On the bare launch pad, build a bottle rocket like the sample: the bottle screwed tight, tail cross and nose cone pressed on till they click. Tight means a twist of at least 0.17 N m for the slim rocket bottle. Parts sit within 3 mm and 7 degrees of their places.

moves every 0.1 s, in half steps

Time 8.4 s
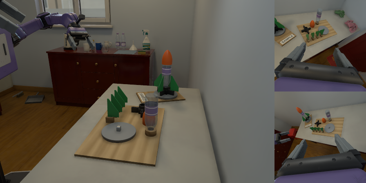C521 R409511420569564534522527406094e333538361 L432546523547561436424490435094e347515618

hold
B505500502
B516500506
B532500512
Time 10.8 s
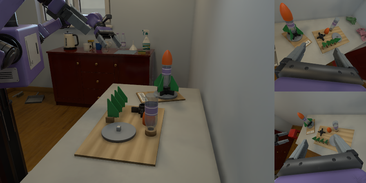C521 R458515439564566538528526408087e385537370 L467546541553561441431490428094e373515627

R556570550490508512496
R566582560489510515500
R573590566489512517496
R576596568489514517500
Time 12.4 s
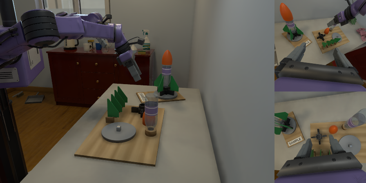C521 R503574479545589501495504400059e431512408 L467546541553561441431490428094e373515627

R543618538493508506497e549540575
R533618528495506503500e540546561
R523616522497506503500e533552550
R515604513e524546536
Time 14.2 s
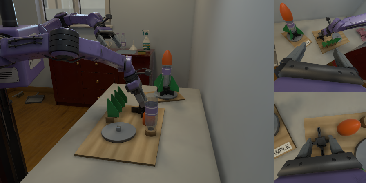C521 R509609485542591495490499400056e441527424 L467546541553561441431490428094e373515627

R500516500
hold
hold
R500500500500500500460
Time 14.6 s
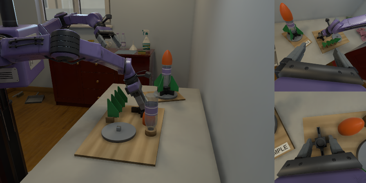C521 R509611485542591496490500400056e441528425 L467546541553561441431490428094e373515627

R500500500500500500460
R500500500500500500460
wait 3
R500492500
R500480500
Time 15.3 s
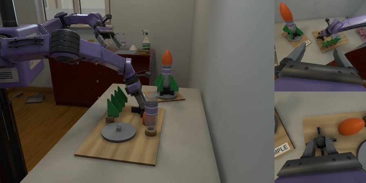C521 R509611485542591496490500400035e441528425 L467546541553561441431490428094e373515627

R498458498e496486489
R497438495e492478481
R490416484500502500500
R483402467
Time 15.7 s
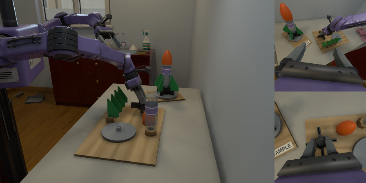C521 R509603484542591496490500400035e440524422 L467546541553561441431490428094e373515627

R468400444500504500500
R455412422500504500500e453458412
R443436398500506500500e440476392
R436458383500506502500
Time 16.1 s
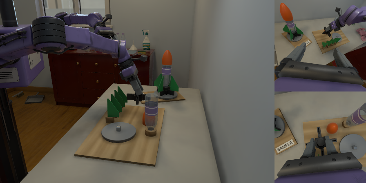C521 R503588474543590495488500401035e433517410 L467546541553561441431490428094e373515627

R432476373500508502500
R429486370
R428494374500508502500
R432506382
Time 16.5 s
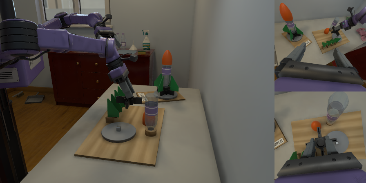C521 R492585454542590494485501401035e420519391 L467546541553561441431490428094e373515627

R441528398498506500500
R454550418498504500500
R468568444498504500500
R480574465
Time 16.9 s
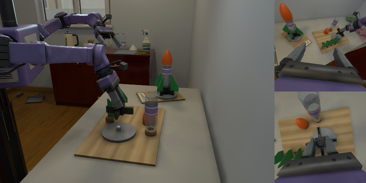C521 R484591440542590493482500402035e408526380 L467546541553561441431490428094e373515627

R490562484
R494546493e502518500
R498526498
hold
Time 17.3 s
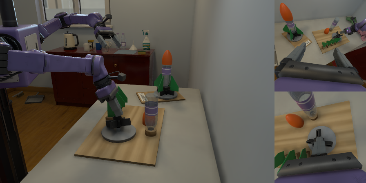C521 R483599438542591492482500402000e408529379 L467546541553561441431490428094e373515627

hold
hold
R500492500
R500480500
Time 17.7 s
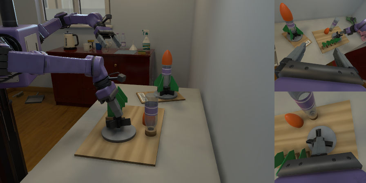C521 R483599438542590492482500402000e408529379 L467546541553561441431490428094e373515627

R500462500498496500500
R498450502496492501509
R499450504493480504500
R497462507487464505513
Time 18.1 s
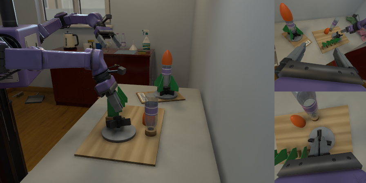C521 R483592438542591492488497401018e407528379 L467546541553561441431490428094e373515627

R496478511479444509500
R495492513471428510512
R495500515468414511500
R496504517466406511512
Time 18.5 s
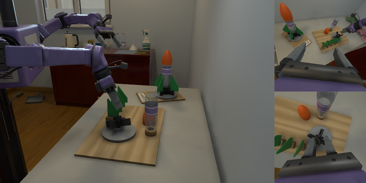C521 R482590440539592495526483405042e407527379 L467546541553561441431490428094e373515627

R496506519466402511500
R494506520466400511509e512500508
R494508518470406511500e512504508
R493510516473416510504
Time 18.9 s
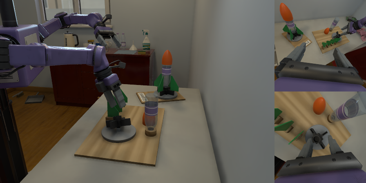C521 R481592443535593497571471436056e409526380 L467546541553561441431490428094e373515627

R496520511479434507500
R498532509484452503500
R499536504492470502500
R498534502
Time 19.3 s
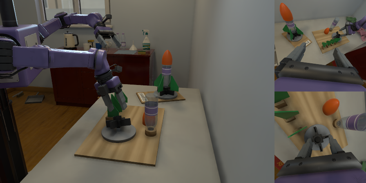C521 R481596444534594499586469459056e410527381 L467546541553561441431490428094e373515627

hold
hold
R500502500500500500500
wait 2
R500506500
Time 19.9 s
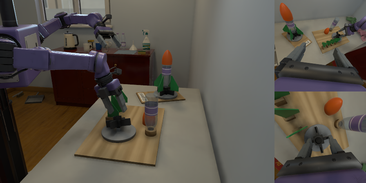C521 R481598444534594499587469461056e411527381 L467546541553561441431490428094e373515627

R500514500
R500526500
R500534500
R500534500
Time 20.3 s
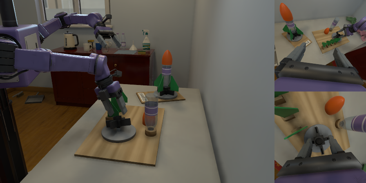C521 R481601444534594499586469461056e411528382 L467546541553561441431490428094e373515627

R498528500500500502500
R500516500
hold
R500502500
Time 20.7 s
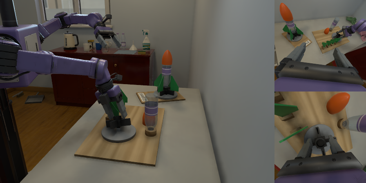C521 R481605444533594499587470461056e412528382 L467546541553561441431490428094e373515627

R500500500500500500460
R500500500500500500460
R500500500500500500460
R500500500500500500490
R500500500500500500490
R500500500500500500490
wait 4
R500492500
